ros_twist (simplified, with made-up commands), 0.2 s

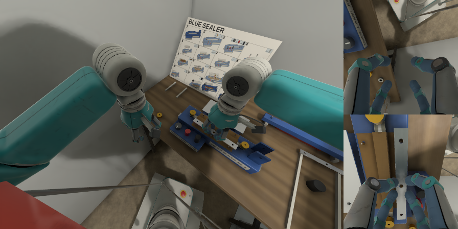R 368 -54 93, -3 -2 -100, -40 92 -1, 20, tips 0 -14 122, 19 0 123, 0 19 123, -16 0 123. L 277 170 122, -1 1 -100, -97 -24 1, 48, tips 0 31 123, 31 0 123, 0 -31 123, -31 0 123. Base. Head 20 55. Camera 144 25 455, 54 20 -82, 34 -94 0

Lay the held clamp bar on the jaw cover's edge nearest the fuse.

right_twist: {linear: {x: 0.006, y: 0.006, z: -0.008}, angular: {x: 0.04, y: 0.02, z: 0.04}}
right_gripper: {position: 0.005}
right_thumb: {thumb_x: 0.000, thumb_y: 0.000, thumb_z: 0.000}
right_index: {index_x: 0.000, index_y: 0.000, index_z: 0.000}
right_middle: {middle_x: 0.000, middle_y: 0.000, middle_z: 0.000}
right_ring: {ring_x: 0.000, ring_y: 0.000, ring_z: 0.000}
left_twist: {linear: {x: 0.000, y: 0.000, z: 0.000}, angular: {x: 0.00, y: 0.00, z: 0.00}}
left_gripper: {position: 0.049}
left_thumb: {thumb_x: 0.000, thumb_y: 0.000, thumb_z: 0.000}
left_index: {index_x: 0.000, index_y: 0.000, index_z: 0.000}
left_middle: {middle_x: 0.000, middle_y: 0.000, middle_z: 0.000}
left_ring: {ring_x: 0.000, ring_y: 0.000, ring_z: 0.000}
cmd_vel: {linear: {x: 0.000, y: 0.000}, angular: {z: 0.00}}
head: {pan: 0.00, tilt: 0.00}
